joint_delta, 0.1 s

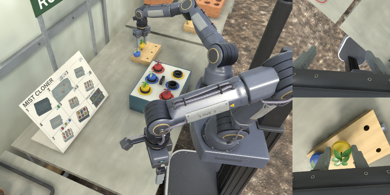R joints 56 61 39 47 -53 71 22, 501 -604 80, 0 0 -100, -71 -70 0, 45. L joints 4 -4 -19 106 -21 71 4, 321 399 325, 0 0 -100, 35 -94 0, 110. Torso joints 583. Base. Camera 312 792 1025, 7 -69 -72, -99 -13 3

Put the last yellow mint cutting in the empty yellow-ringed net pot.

R510441524548504530546497 B500500500
